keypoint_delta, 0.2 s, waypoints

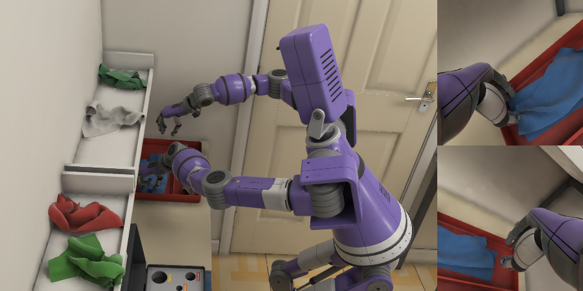R -88 1152 1634, -10 99 2, -98 -10 19, 23, tips 15 27 124, 21 65 125, 4 66 125, -13 66 122. L -137 1260 1436, -3 100 6, 98 4 -18, 29, tips 15 -25 124, 23 -69 126, 6 -69 126, -10 -40 66. Base. Camera 1305, 6 59 80, 100 -9 0

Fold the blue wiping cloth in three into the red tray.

R500500500496499501504500499t500500500i500500500m500501500r500500500 L499515501506500499497500501t500500500i500500500m500500500r500500500 B500500500
